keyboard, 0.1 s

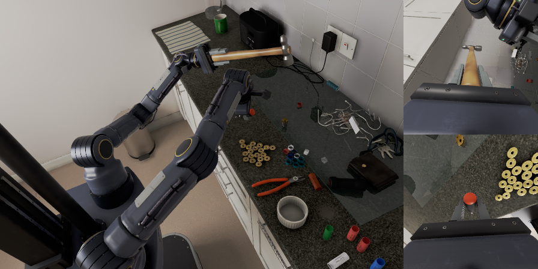R 53 739 794, 13 94 30, -21 33 -92, 28. L -1 556 924, 82 -28 -49, 24 96 -14, 32. Camera 844, -12 72 69, 99 17 0

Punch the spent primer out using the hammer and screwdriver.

R> a5 f4 e3 j3 x28 L> x32
